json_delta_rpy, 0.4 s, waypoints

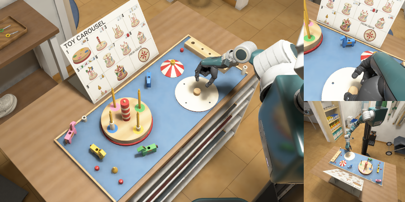R 162 -452 140, 23 28 -93, 74 -67 -2, 19, tips 15 23 124, 16 71 126, 6 43 74, -10 41 66, -22 39 59. Base. Camera 392 365 1193, -1 -56 -83, -100 2 1

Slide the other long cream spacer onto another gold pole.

{"arm": {"position": {"x": -127.0, "y": -81.6, "z": -31.7}, "rotation": {"roll": -0.6, "pitch": 0.1, "yaw": -9.1}, "thumb": {"thumb_x": -0.2, "thumb_y": 0.0, "thumb_z": 0.0}, "index": {"index_x": -0.1, "index_y": -0.2, "index_z": -0.1}, "middle": {"middle_x": -0.1, "middle_y": 0.1, "middle_z": -0.3}, "ring": {"ring_x": 0.0, "ring_y": 0.0, "ring_z": 0.2}, "little": {"little_x": 0.1, "little_y": 0.2, "little_z": -0.2}}, "base": {"forward": 0.0, "left": -0.1, "turn_left": 0.0}}
